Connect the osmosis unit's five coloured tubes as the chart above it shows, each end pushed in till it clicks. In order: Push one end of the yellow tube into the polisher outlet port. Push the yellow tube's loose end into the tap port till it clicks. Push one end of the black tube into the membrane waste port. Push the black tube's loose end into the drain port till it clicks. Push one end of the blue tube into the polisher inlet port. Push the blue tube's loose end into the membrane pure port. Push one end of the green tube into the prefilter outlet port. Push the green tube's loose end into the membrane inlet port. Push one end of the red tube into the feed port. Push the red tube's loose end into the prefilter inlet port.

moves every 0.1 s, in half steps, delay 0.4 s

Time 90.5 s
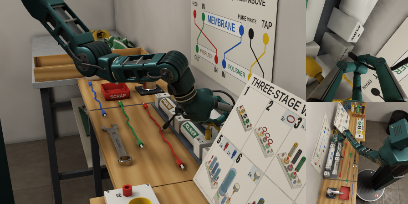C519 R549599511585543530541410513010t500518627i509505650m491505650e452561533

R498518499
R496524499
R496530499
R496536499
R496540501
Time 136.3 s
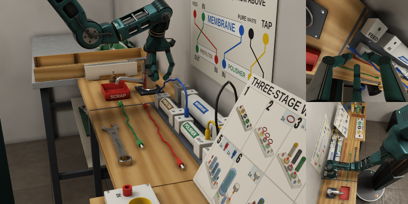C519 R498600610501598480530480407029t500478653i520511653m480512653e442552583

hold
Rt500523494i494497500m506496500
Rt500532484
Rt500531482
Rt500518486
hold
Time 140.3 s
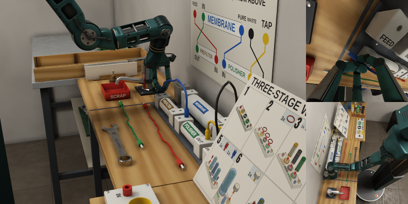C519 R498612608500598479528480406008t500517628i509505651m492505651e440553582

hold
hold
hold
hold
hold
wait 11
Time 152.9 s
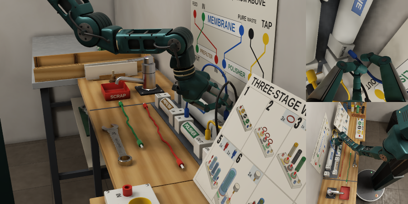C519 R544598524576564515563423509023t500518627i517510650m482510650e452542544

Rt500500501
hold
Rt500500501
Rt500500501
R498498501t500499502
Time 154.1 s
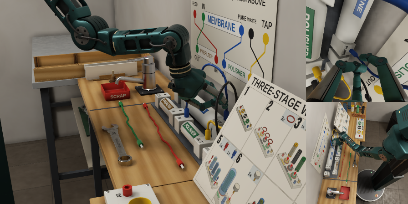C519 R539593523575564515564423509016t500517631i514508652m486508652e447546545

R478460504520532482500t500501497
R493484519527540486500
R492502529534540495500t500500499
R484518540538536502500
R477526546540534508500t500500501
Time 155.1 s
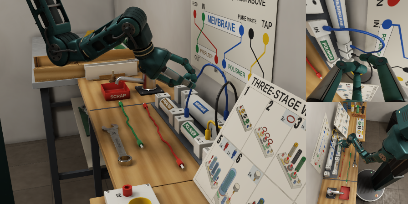C519 R519582530581558500551429451017t500518628i514508652m486508652e427558553

R460538565539526527500t500499502
R456536566539524529500t500499502
R455536569538522531500t500500501
R452534572536518533500t500501497
R446532573537516535500
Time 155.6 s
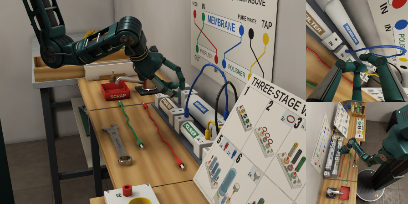C519 R510592546568573504545462419016t500517631i514508652m486508652e421561558

R440528575535516538500t500501497
R438526575532514541500
R434524577530510541500
R430522576531508543500
R423520575529506546500
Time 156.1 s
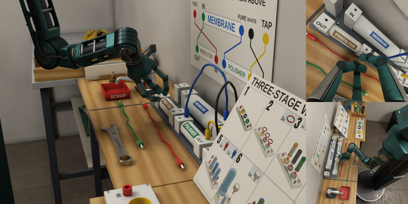C519 R496601566546587520534504406017t500517628i514508652m486508652e415563562

R423520573527504544500t500500501
R427520566522500542500
R437522557518498534500t500499502
R458524543511498524500
R476526532506500513500t500499502
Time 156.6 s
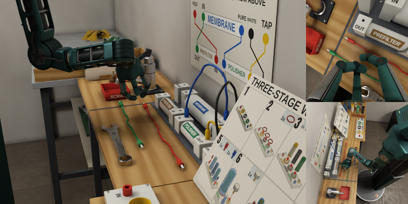C519 R476607587512590542518539410017t500518628i514508652m486508652e409564565

R488518518504500505500t500499502
R494510508t500500501
Rt500501497
hold
hold
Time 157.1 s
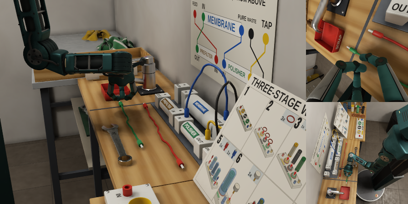C519 R465612598494586550510550414016t500516631i514508652m486508652e405564567

hold
R498516509
R497532518
R496538522
R497532519t500500501
R498524515
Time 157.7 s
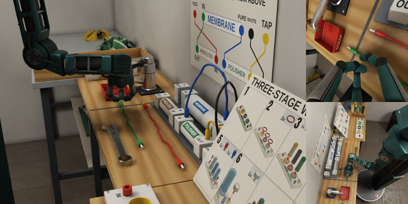C519 R465614598495586550510551414017t500517628i514508652m486508652e405564567

R501518510t500500502
R500510506t500499502
Rt500499503
Rt500500501m499501502
Rt500501497i502501502m498501502
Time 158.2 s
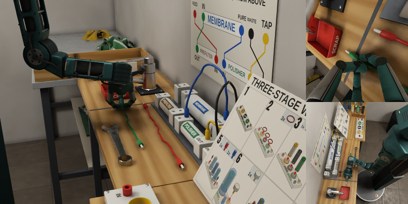C519 R464621603495586550510551414016t500518629i513508652m487508652e406564567

Ri503502503m497502503
Ri504502503m495503503
Ri493496499m506496499
R499506502i480488487m520488487
hold
Ri486492491m514491491
Rt500500501i488492492m513492492
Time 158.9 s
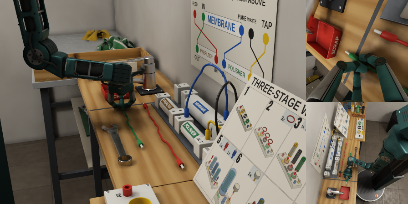C519 R464621603495586550510551414014t500518628i513507653m488507653e405564567

Ri489492493m513491492
Rt500499502i489492494m513491492
Rt500500501i490493494m512490492
Rt500500498i491493494m512490492
Rt500501497i492493495m511490492
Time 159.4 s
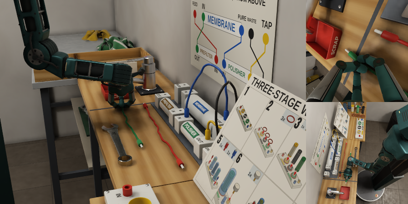C519 R464622603495586550510551414008t500518629i509505651m492505651e405564567

Ri493493495m511490492
Rt500500499i494493496m510489493
Rt500500499i495493496m509489493
Ri496493497m509489494
Ri497493497m508489494
Ri498493497m507489494
Rt500500501i498493498m507489494
Ri499493498m506488494
Rt500499502i500493499m505488495
Ri500493498m505488495
Rt500499502i501493499m504488496
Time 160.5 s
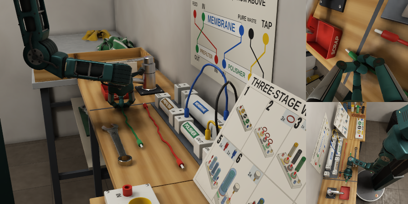C519 R464622603495586550510551414009t500518626i509505652m492505651e405564567

R502498499i502494499m503488496
R504476501i502494499m503488496
R506460500499502498500t500501497i501493499m503487495
R506466500i500493499m503487496
R502484499i500492499m503487496
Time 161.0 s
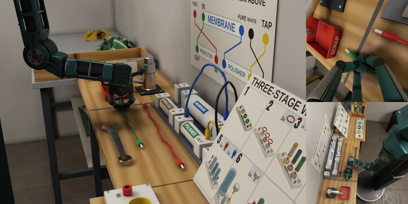C519 R464622603495586550510551414009t500517629i509505652m491505652e405564567

Ri500492499m503487496
Ri500492499m503487496
Ri501492499m502487496
Ri501492499m502487496
Ri489494493m512493491
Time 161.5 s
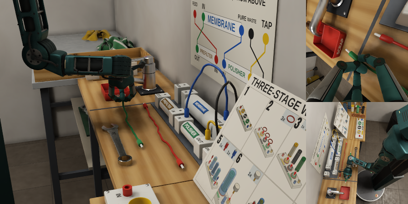C519 R465615603496586550510550414010t500518627i510506652m491505652e404564567

Rt500500501i483490488m515492489
Ri484491489
Rt500500502i485491490m513492491
hold
Rt500499502i486491490m512493491
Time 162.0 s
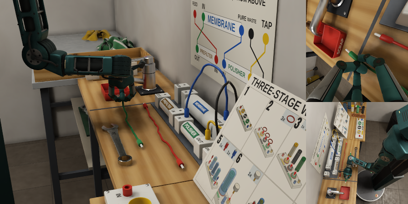C519 R465615603496586550510550414009t500518627i510506652m492505651e404564567

Rt500499502
hold
hold
hold
R524458504496500485500
R548418509491500467500
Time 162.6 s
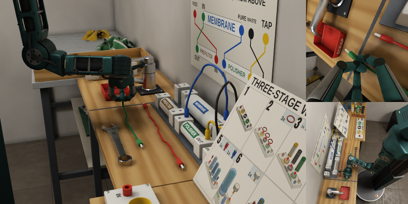C519 R465615603496586550510550414008t500517631i509505651m492505651e404564567

R564416513488502456500
R568436514488502449500
R572450513487500447500
R570456512485500448500
R567460510484500450500
R562462507482498451500
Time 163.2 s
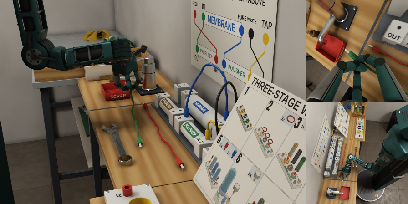C519 R476602605517588544520540411008t500517630i509505651m492505651e404564568

R555464505480496450500
R547468504476494453500
R540474501473492456500
R533478499469490457500
R524484495466488462500
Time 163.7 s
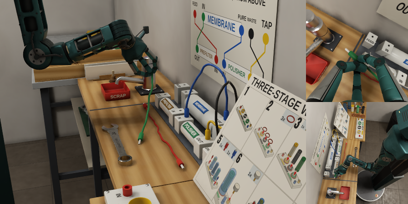C519 R495590607556577532534514407008t500517630i509505651m492505651e404564568

R515488494461488465500
R506494490458488470500
R498500486458486474500t500501496
R495506483455484479500
R491510484453482482500
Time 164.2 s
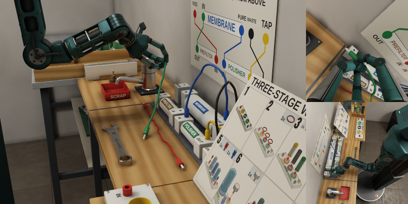C519 R504584606580557519540474412008t500517631i509505651m492504651e403564568

R491510484453480486500
R491510484452480491500
R494512485452478493500
R495514489453476495500
R497516490456472498500
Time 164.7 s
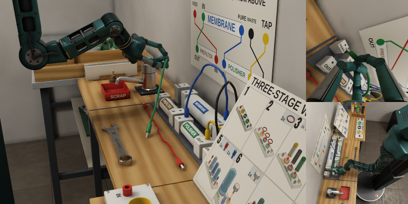C519 R504584602588545511542434438009t500518627i509505651m492504650e399564567

R498518494457472502500
R501524496462474504500
R500528500470478504500
R500536500480484503500
R500536500487490504500
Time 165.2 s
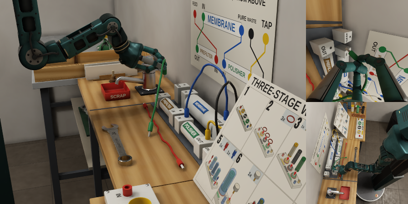C519 R502588599588546513547414481009t500518627i509505651m492504650e400564568

R500526500
R500512500498498501500
hold
R500502500
hold
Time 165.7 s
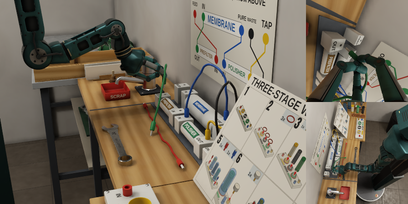C519 R502596599584552516551414508008t500518627i509505651m492504650e402564569

hold
R500506500492500492500
R500514500486500485500
R500516500489500489500
R499512498495500495500
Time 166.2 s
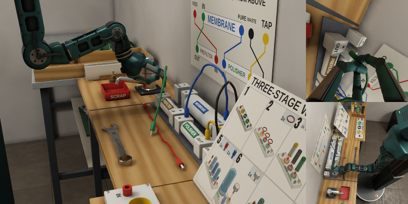C519 R502597599584552516551414508008t500518627i509505651m492504650e402564569

R499510498
R500510500
R499508502
R499504504
hold
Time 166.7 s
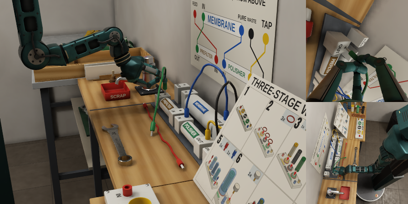C519 R503600599588546512545412515008t500518627i509505651m492504650e400564568

hold
hold
R501508502
R501516502
R498524501
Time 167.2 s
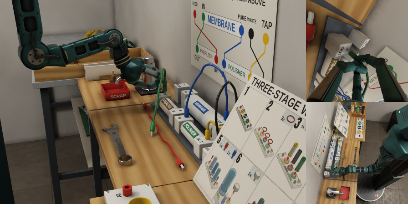C519 R502601599588546512545412514008t500518627i509505651m492504650e400564568

R495530497
R495530497
R493536498
R493536498t500500501
R493536496
